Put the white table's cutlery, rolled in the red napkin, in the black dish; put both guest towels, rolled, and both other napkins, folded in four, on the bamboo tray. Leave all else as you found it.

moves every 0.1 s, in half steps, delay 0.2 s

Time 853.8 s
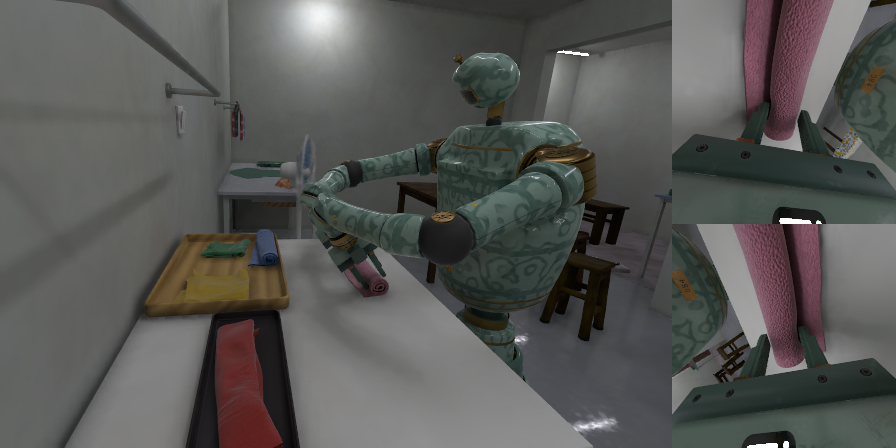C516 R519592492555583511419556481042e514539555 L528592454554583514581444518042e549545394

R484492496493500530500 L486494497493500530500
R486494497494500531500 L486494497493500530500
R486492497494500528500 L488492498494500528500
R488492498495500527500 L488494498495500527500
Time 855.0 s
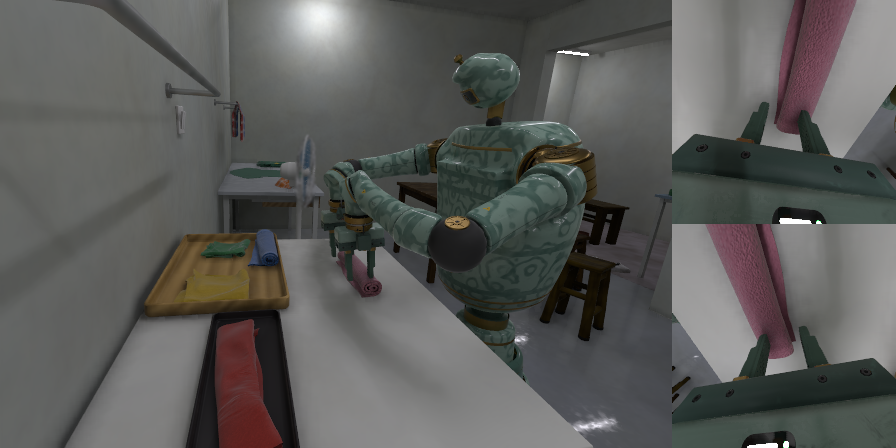C516 R509589490508600500403508478042e515538562 L518589452507600503597493522042e552545389

hold
hold
hold
R500500500 L498500499
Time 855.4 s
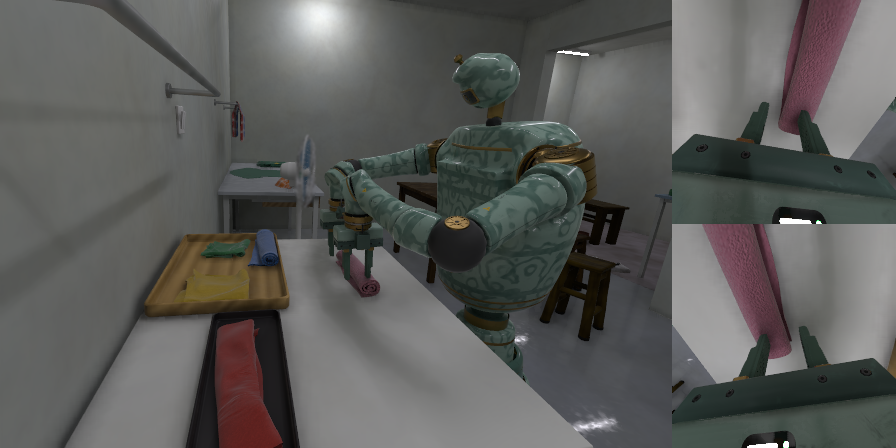C516 R508589490505600500403505478042e515538562 L517589451505600503597495522042e552545389

R498500499 L496500498
R494500499499500502500 L494500499501500503500
R492500498 L492498498
R492500498 L490498497499500502500
R492498498 L488500498
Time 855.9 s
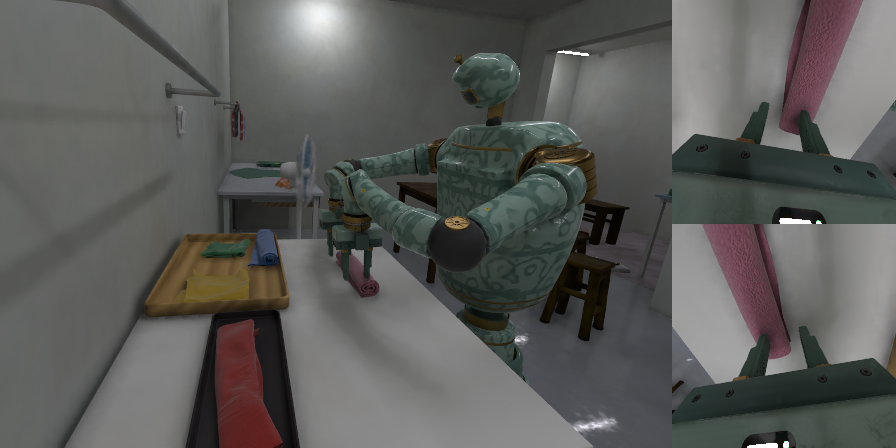C516 R507589489505600499403504478042e515538562 L516589451504600503597495522042e552546389

R492498498501500503500 L489500499499500502500
R492500498 L490500497
R492500498499500502500 L490500497501500503500
R492500498498500504500 L490502497
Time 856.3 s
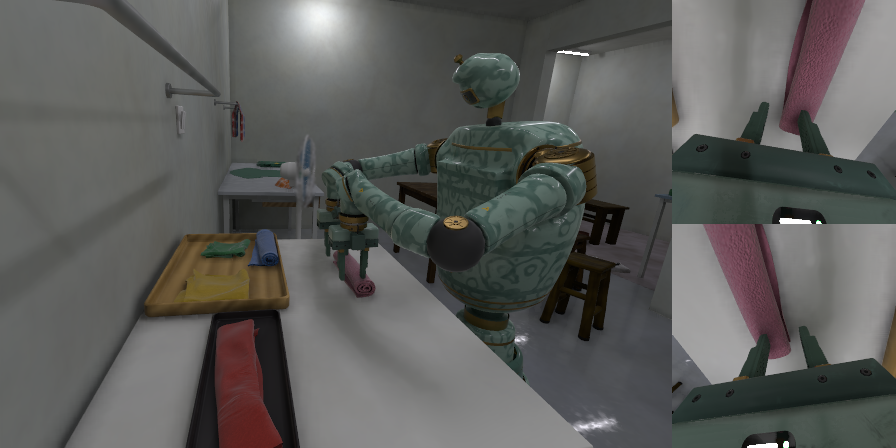C516 R505589489504600500403504478042e515538561 L513589451503600502597496522042e552546390

R493500501 L492500498499500502500
R496500500 L496500500
L497500501499500502500
hold
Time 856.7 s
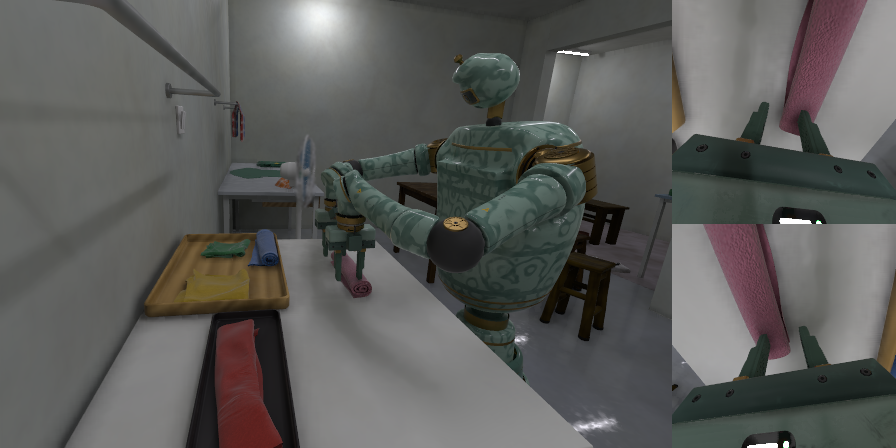C516 R503590489502600499403502478042e515539561 L511589450502600502597497522042e552546390

R500500500
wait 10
R500498500
R500492500500500504500
R500484500499500506500
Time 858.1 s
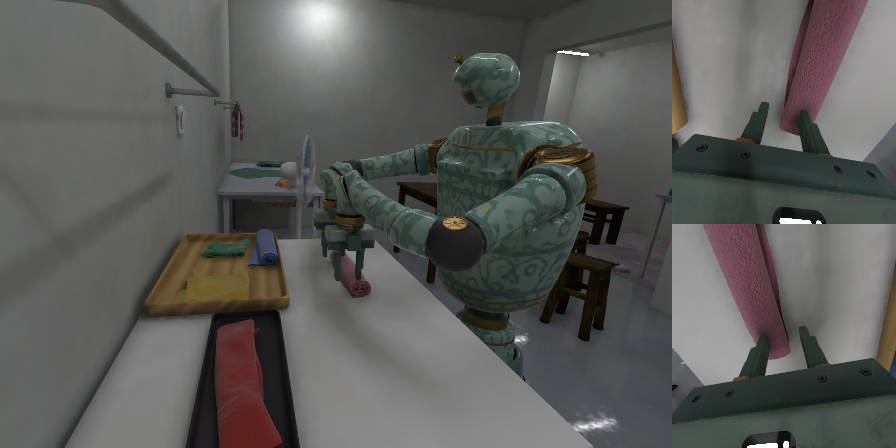C516 R503590488502600499403502478042e515539561 L511589450502600502597498523042e552546390

R502482501499500506500 L501502498
R502484501499500506500
R502490501
L502500501
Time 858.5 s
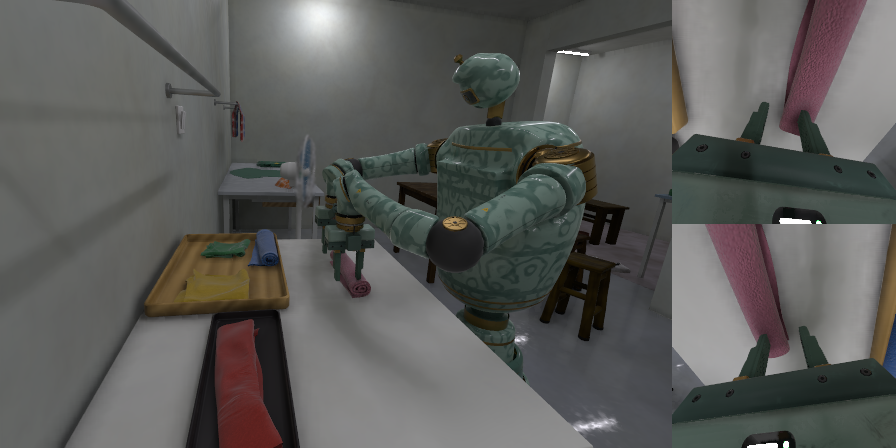C516 R503587488498600498403498478042e514537562 L511589450502600502597498523042e552546390

hold
hold
hold
R504498500497500505522
R509496500496500511500e504508509
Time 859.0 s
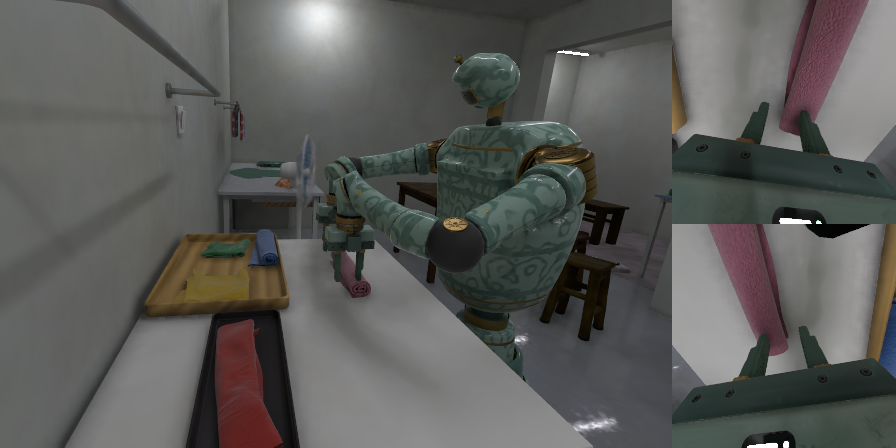C516 R503586489497600498403497478042e514536562 L511590450502600502597498523042e552546390

R515494501497500519500e505508512
R519492503495500522500
R520494504495500522500
R519496503496500523500
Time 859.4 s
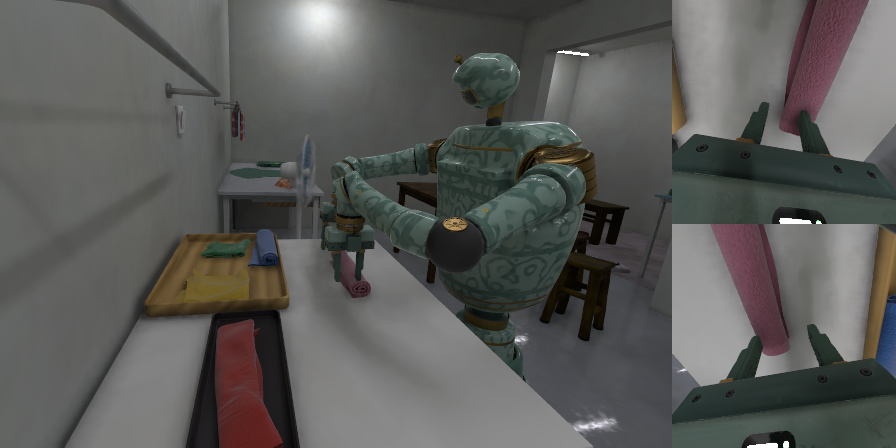C516 R505585489487599495403486478064e515538564 L511590450502600502597498523042e552546390

R517500502496500523500
R516506504495500522500
R513512505497500519500
R510514503497500514500
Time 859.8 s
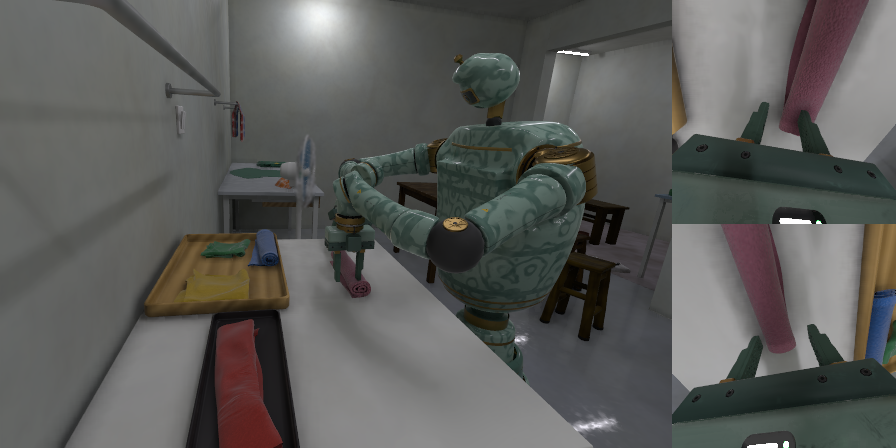C516 R509585489470595491407469479064e516539566 L511590450502600502597498523042e552546390

R503516499498500508500
R496518498500500504500
R494520499
R494518499
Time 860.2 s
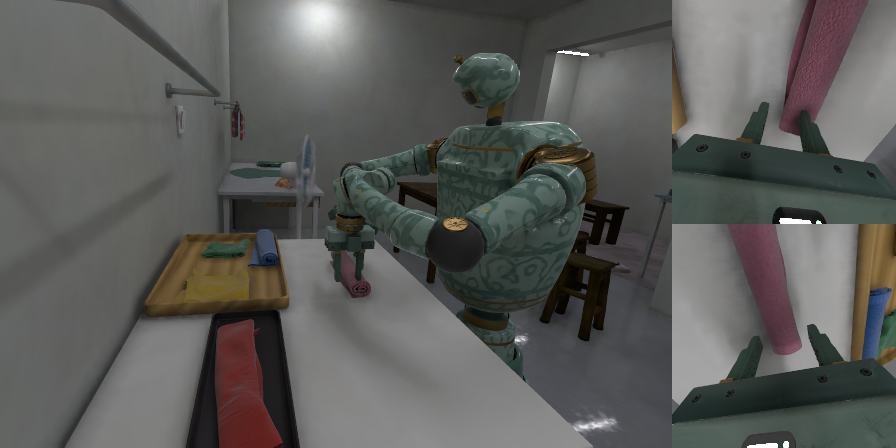C516 R510588490461592490411460480064e518543567 L511590450502600502597498523042e552546390

R496516500
R496510500
R498504499
hold
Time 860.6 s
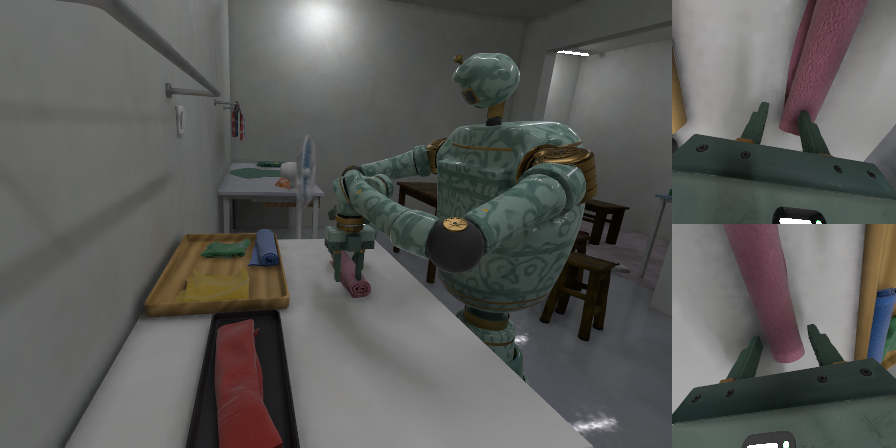C516 R509592490461591490411460480064e518545567 L511590450502600502597498523042e552546390

hold
hold
R500500500500500500493
hold
R500500500500500500493
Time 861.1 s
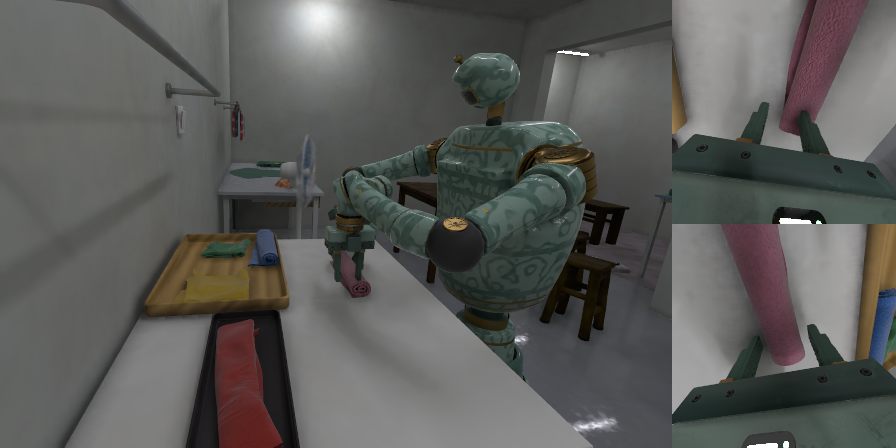C516 R509593490461591490411460480058e518545567 L511590450502600502597498523042e552546390

hold
R502498501500500500495
hold
R500500500
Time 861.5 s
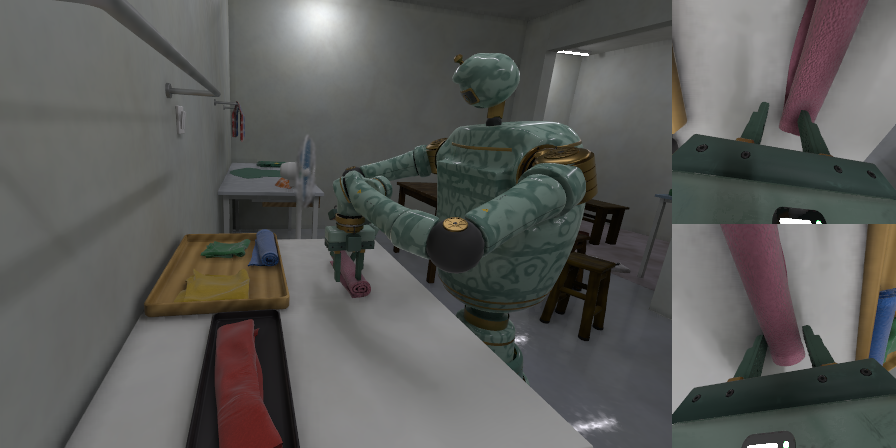C516 R509593490461591490411460480046e519545567 L511590450502600502597498523042e552546390

hold
R500502500
R500502500
R500502500
hold
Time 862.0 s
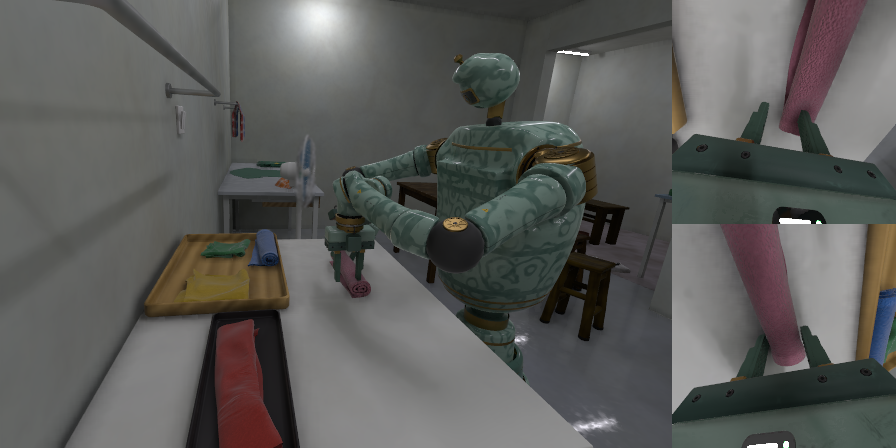C516 R508593490461591490411460480046e519546567 L511590450502600502597498523042e552546390

hold
hold
R500500500500500500496
hold
R500500500500500500496
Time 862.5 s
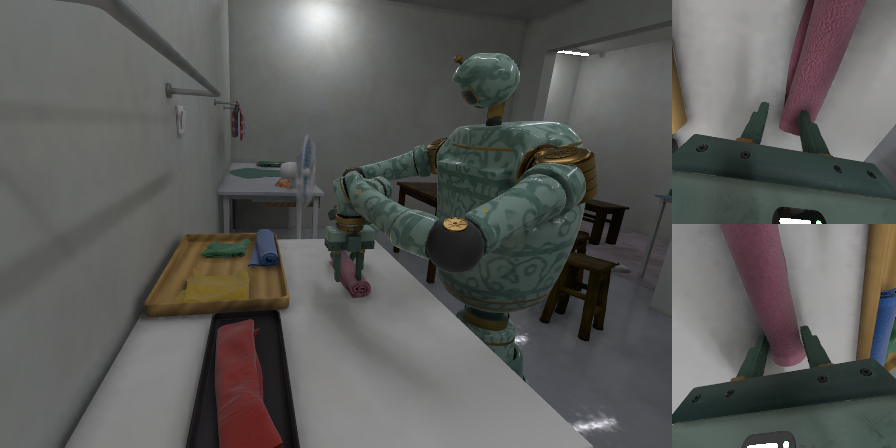C516 R508593489461591490411460480044e519546567 L511590450502600502597498523042e552546390

hold
R502500501499500502496
hold
R502498501500500500496
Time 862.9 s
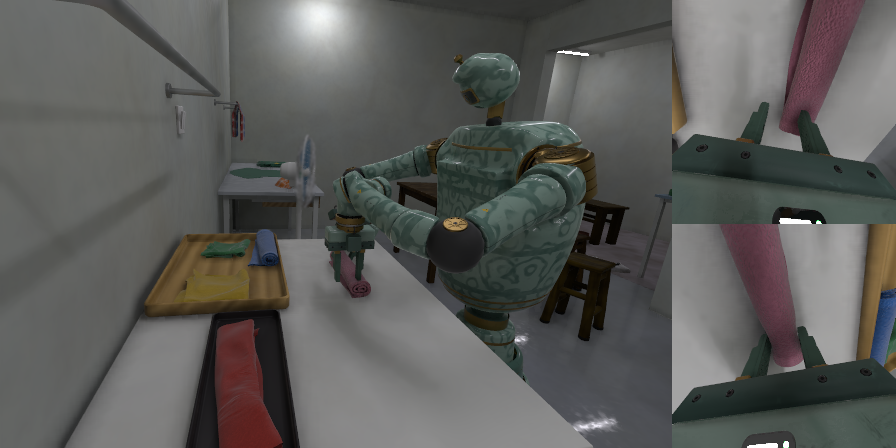C516 R508594489461591489411460480034e519546567 L511590450502600502597498523042e552546390

R500498500
hold
hold
hold
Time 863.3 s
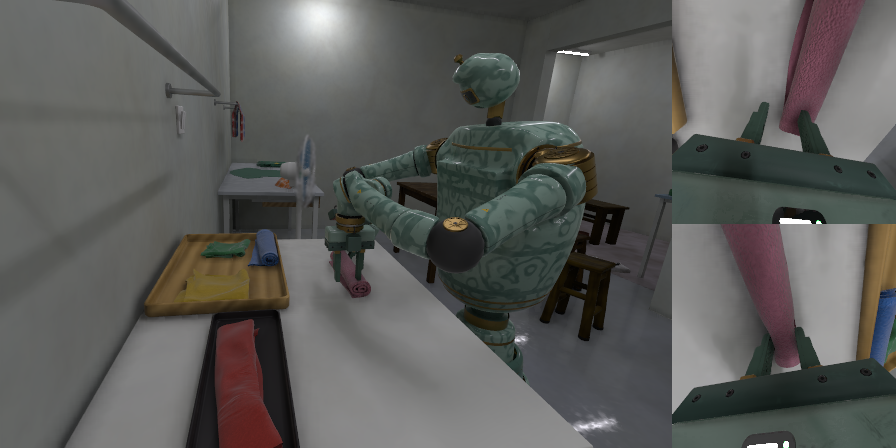C516 R508594490461591489411459480031e519546567 L511590450502600502597498523042e552546390

R500500500
R500502500
R500502500
hold
R500502500
hold
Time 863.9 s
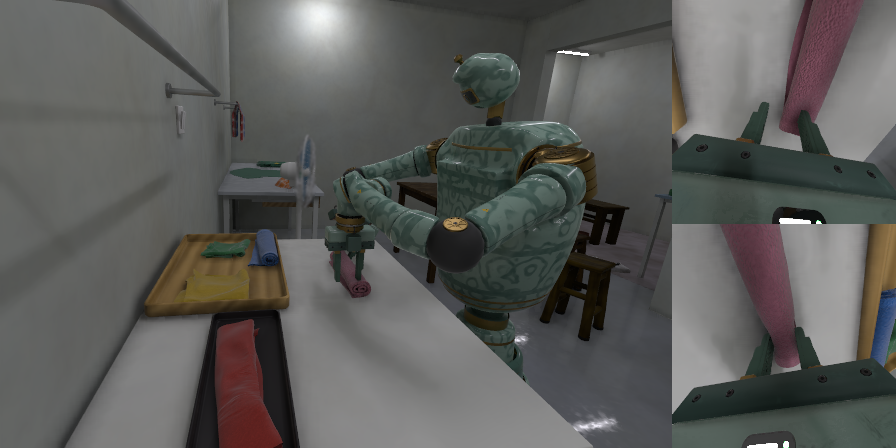C516 R508594489461591489411459480031e519546567 L511590450502600502597498523042e552546390

hold
R498500499
hold
hold
hold
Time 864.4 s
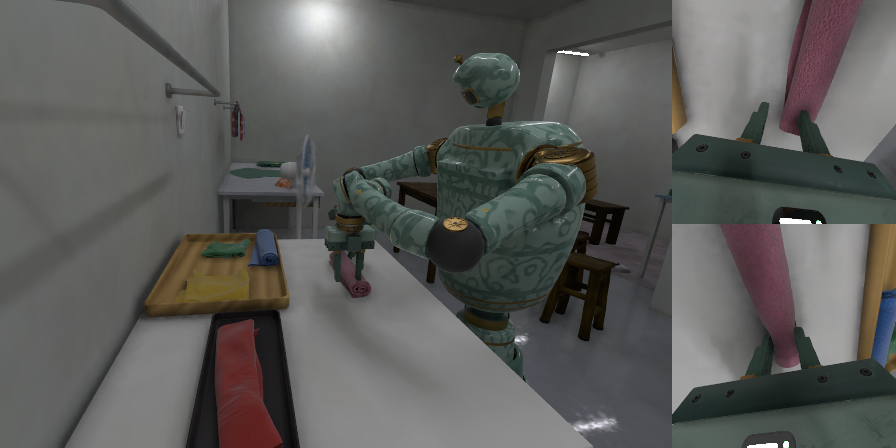C516 R508594489461591489411459480031e519546567 L511590450502600502597498523042e552546390

hold
L500490500498500504500
L500482500499500506500
L502480501499500506500
L500482500499500506500
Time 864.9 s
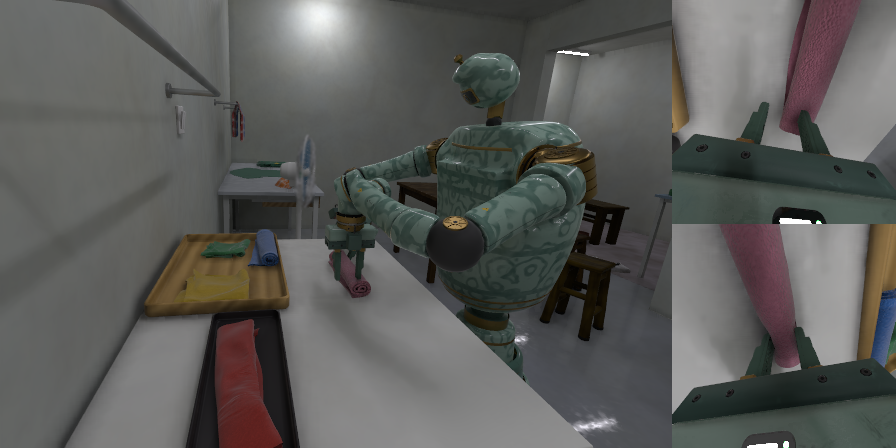C516 R508594489461591489411459480031e519546567 L511588450499600502597500523042e552545390

L500488500
hold
hold
hold
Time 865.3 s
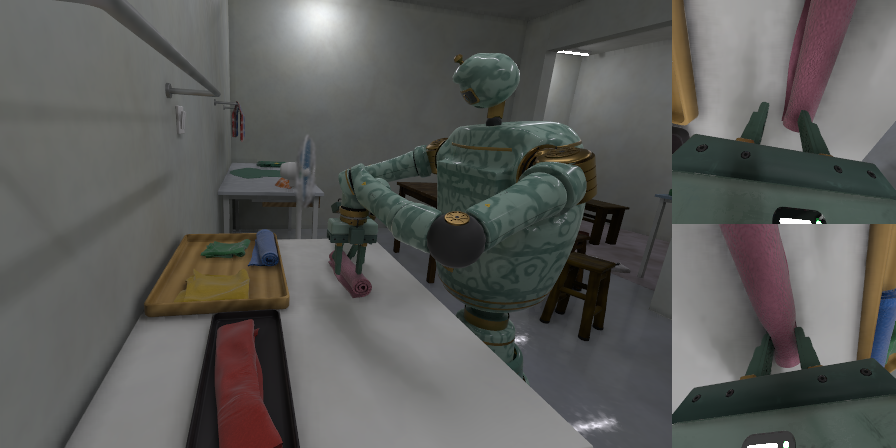C516 R508594489461591489411459480031e519546567 L511585450497600501597503522042e551544389

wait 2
L505498503500500504522
L510496503497500510500
R502500501 L514494503497500514500
L517492502497500519500
L519492503496500520500e509508491
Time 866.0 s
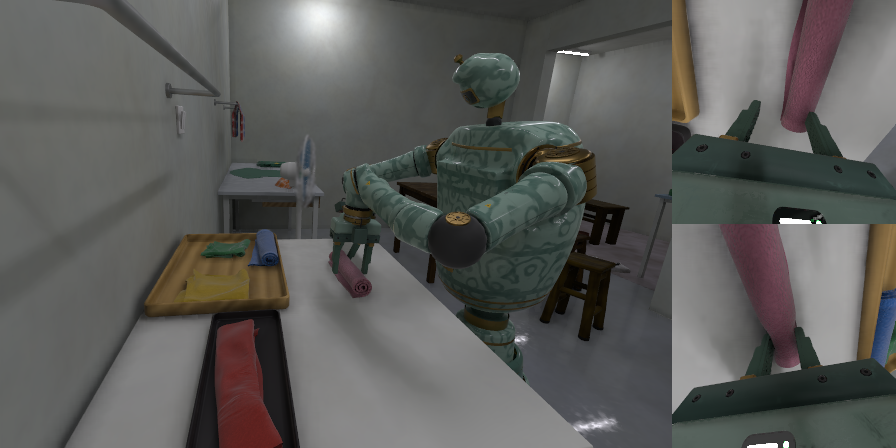C516 R508594489461591489411459480031e519546567 L513585450490600500597510523064e552544388

L520494504496500520500
R500500500 L520496504495500518500
L518500505495500518500
L516504504497502519500
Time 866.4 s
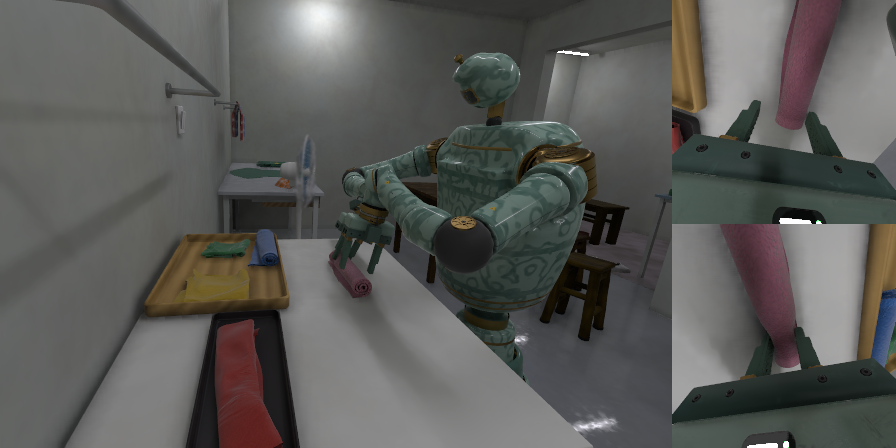C516 R508594489461591489411459480031e519546567 L517584451475597496594525522064e554545386

L516510504497502519500
L512512502496500516500
L506516501496500511500
L500516500
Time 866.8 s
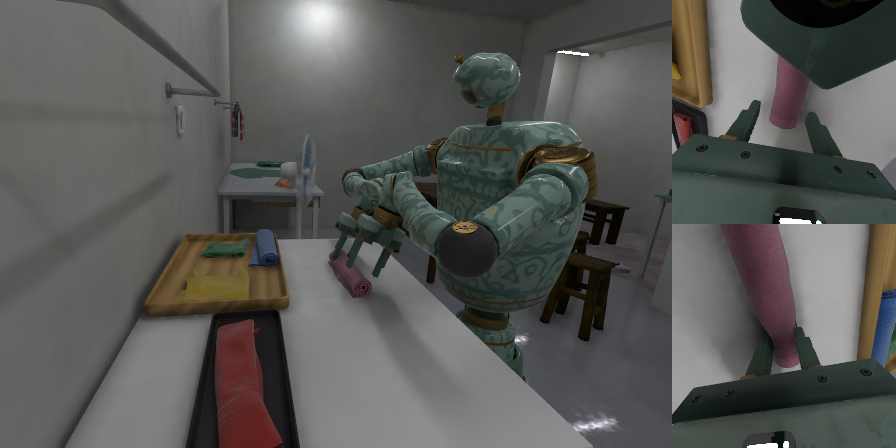C516 R508594489461591489411459480031e519546567 L520586452462592493590538521064e555547386

L496518500
L494520499500500500500
L494518499
L495514497
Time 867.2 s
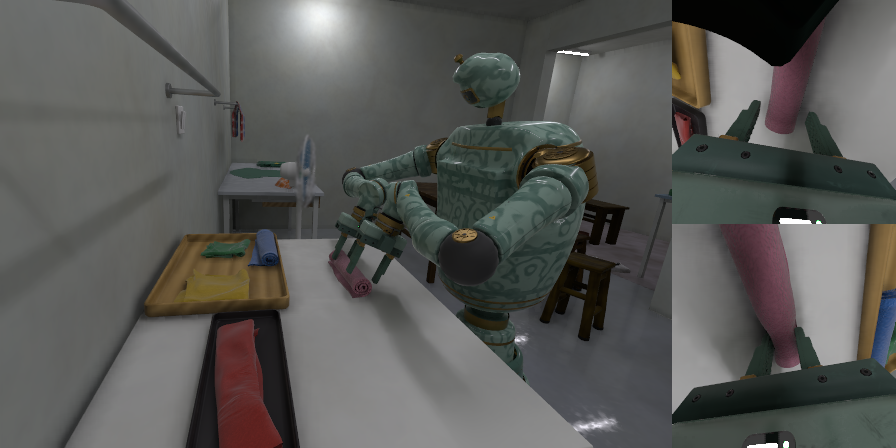C516 R508594489461591489411459480031e519546567 L519590452460591493589540520064e557551386

L496510498
hold
hold
hold
